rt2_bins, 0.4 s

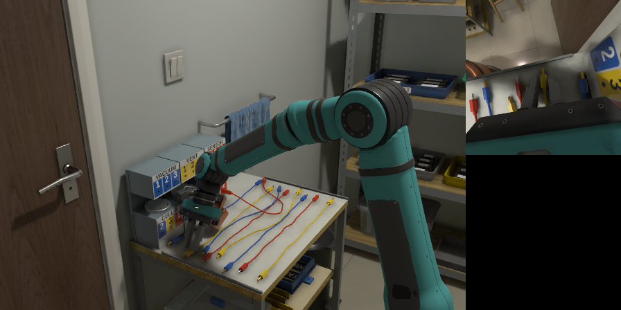R 690 191 26, -16 49 -86, 95 31 0, 20. Base. Camera -283 763 769, 74 -55 -39, -61 -79 -2

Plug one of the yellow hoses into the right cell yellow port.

0 128 128 122 128 128 126 209 128 128 128
